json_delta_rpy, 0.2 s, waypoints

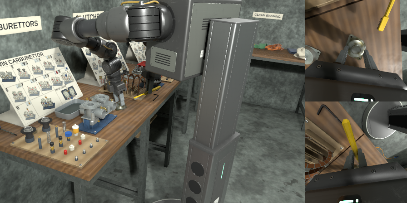R 373 -112 927, 1 10 -100, -99 13 0, 13. L 431 46 886, -3 -23 -97, -99 13 0, 46. Base. Camera -513 842 1428, 61 -68 -40, -73 -68 6

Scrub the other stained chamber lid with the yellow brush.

{"right": {"position": {"x": -0.1, "y": -0.4, "z": 0.0}, "grip": 0.00}, "left": {"position": {"x": 0.1, "y": -0.7, "z": -1.3}, "rotation": {"roll": -0.1, "pitch": -0.1, "yaw": 0.0}}, "base": {"forward": -0.1, "left": 0.0, "turn_left": 0.0}}
